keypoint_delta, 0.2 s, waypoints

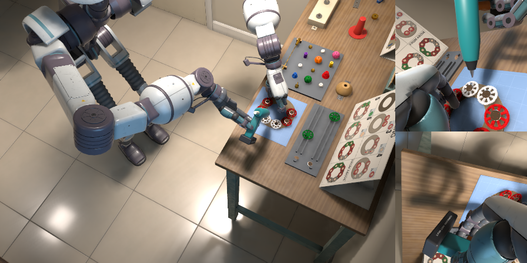R 91 1300 729, 75 11 -65, 22 89 41, 39, tips 25 50 154, 33 97 156, 6 121 155. L 214 1436 910, 2 100 -3, -40 3 91, 37, tips 21 -18 143, 22 -98 144, 9 -54 92. Base. Camera 1476, -7 88 48, 100 8 0

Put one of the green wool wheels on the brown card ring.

R500500500503512505496487493t506523491i497476495m500500500 L558493431502499496498499504t501500500i500501499m500500502 B500500500
